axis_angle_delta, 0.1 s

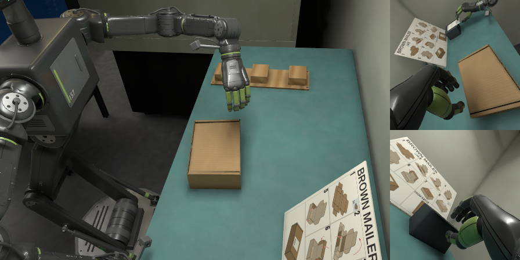R 502 -520 928, 81 -35 -47, 48 -6 88, 29, tips 15 25 124, 21 68 125, 4 69 125, -13 69 121, -28 72 109. L 561 43 1038, 0 0 -100, -20 98 0, 31, tips 15 -24 124, 21 -70 125, 4 -70 125, -13 -70 122, -27 -73 110. Base. Camera 614 -738 1690, -16 70 -69, 99 12 -11

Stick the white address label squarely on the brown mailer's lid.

right position: 1.3 -0.6 -0.2; rotation: -0.12 0.64 -0.76 0.3; gripper: 2.9; thumb: 0.0 0.0 0.0; index: 0.0 0.0 0.0; middle: 0.0 -0.1 0.0; ring: 0.0 0.0 0.0; little: 0.0 0.0 0.0
left position: 0.0 0.0 0.0; gripper: 3.1; thumb: 0.0 0.0 0.0; index: 0.0 0.0 0.0; middle: 0.0 0.0 0.0; ring: 0.0 0.0 0.0; little: 0.0 0.0 0.0
base: 0.0 0.0 0.0
